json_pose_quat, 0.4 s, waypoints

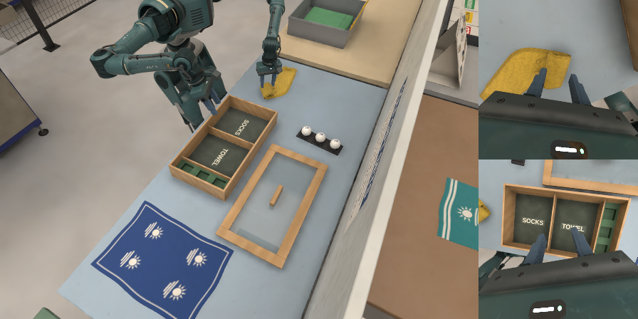R 436 -422 250, 39 15 -91, 35 -94 0, 50. L 465 -9 71, 0 -1 -100, -74 -67 1, 44. Base. Camera 921 -1100 1009, -30 53 -80, 88 48 -2
{"right": {"position": [0.436, -0.422, 0.250], "rotation": [0.038, -0.961, -0.174, -0.210], "gripper": 0.050}, "left": {"position": [0.465, -0.009, 0.071], "rotation": [0.003, 0.913, -0.407, 0.001], "gripper": 0.044}, "base": [0.000, 0.000, 0.000]}

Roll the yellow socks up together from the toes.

{"right": {"position": [0.435, -0.422, 0.250]}, "left": {"position": [0.451, -0.013, 0.026], "rotation": [-0.186, 0.894, -0.399, 0.084]}}
